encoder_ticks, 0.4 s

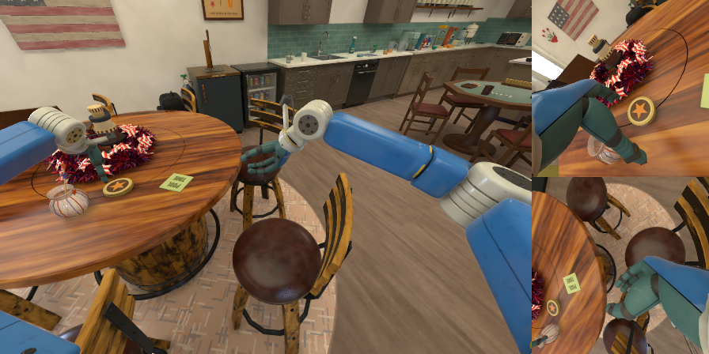R joints 75 42 -57 94 88 -64 140, 590 79 206, -1 94 -34, 38 -32 -87, 35, tips 15 22 124, 21 72 126, 4 72 125. L joints 48 81 -41 79 57 -69 53, 621 566 138, 1 3 -100, -76 -65 -3, 96, tips 16 17 121, 21 -107 124, 4 -110 123. Torso joints 655. Base. Head 3 39. Camera 124 7 530, 78 4 -62, 5 -100 0
2901,2525,1400,3113,3047,1315,3640,35,15,22,124,21,72,126,4,72,125,2592,2968,1577,2945,2701,1257,2654,96,16,17,121,21,-107,124,4,-110,123,655,0,0,2048,2082,2493

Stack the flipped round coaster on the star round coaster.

2901,2524,1399,3110,3047,1314,3639,35,15,22,124,21,72,126,4,72,125,2566,3040,1606,3060,2740,1215,2701,96,15,17,121,21,-111,122,4,-110,123,655,0,0,2048,2082,2492
